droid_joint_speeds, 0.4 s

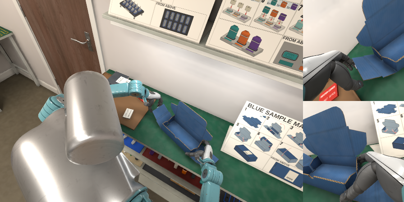R joints 22 37 -28 101 57 -37 43, 526 -135 851, 7 78 -62, 100 -8 1, 96, tips 11 -11 122, 21 105 122, 5 104 126. L joints 48 40 -45 110 36 -75 48, 535 174 892, -1 -16 -99, -100 7 0, 47, tips 15 -16 124, 21 -78 125, 4 -78 125. Torso joints 293. Base. Camera 17 -292 1741, 48 46 -75, 72 -69 3

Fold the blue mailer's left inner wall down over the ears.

[0.00, 0.00, 0.00, 0.00, 0.00, 0.00, 0.00, 0.10, 0.009, -0.025, -0.003, 0.001, 0.017, -0.004, -0.003, 0.024, -0.001, 0.40, -0.21, -0.19, -0.03, 0.24, -0.20, -0.64, 0.51, 0.000, 0.000, 0.000, 0.000, 0.000, 0.000, 0.000, 0.000, 0.000, 0.000, 0.000, 0.000, 0.000]
